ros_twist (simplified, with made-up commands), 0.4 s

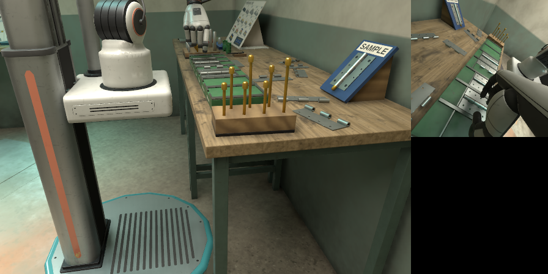R 365 424 898, 5 13 -99, -5 -99 -14, 25, tips 23 34 155, 23 99 156, 9 61 100, -14 59 88, -31 57 77. Base. Camera 165 -906 1118, 13 89 -43, 99 -16 -2

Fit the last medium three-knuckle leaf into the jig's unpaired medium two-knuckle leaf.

twist: {linear: {x: 0.000, y: -0.001, z: 0.005}, angular: {x: 0.00, y: 0.00, z: 0.00}}
gripper: {position: 0.025}
thumb: {thumb_x: 0.000, thumb_y: 0.000, thumb_z: 0.000}
index: {index_x: 0.000, index_y: 0.000, index_z: 0.000}
middle: {middle_x: 0.000, middle_y: 0.000, middle_z: 0.007}
ring: {ring_x: 0.000, ring_y: 0.000, ring_z: 0.004}
little: {little_x: 0.000, little_y: -0.001, little_z: 0.011}
cmd_vel: {linear: {x: 0.000, y: 0.000}, angular: {z: 0.000}}
